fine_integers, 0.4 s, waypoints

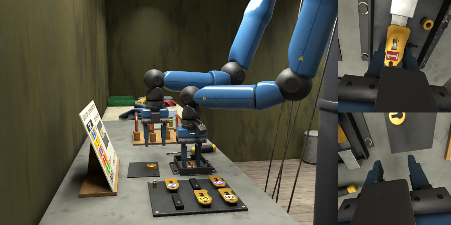R 526 -107 77, 0 0 -100, 100 -1 0, 50. L 414 -9 23, 0 0 -100, -100 1 0, 35. Base. Camera 625 1065 356, -13 -98 -14, -99 13 -1
52621,-10653,7696,22338,22022,-9,4988,41371,-936,2302,22138,-22284,42,3514,0,0,0

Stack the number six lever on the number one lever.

52631,-10647,7693,22389,22030,56,4988,41352,-944,2704,22236,-22170,0,5014,5,36,2
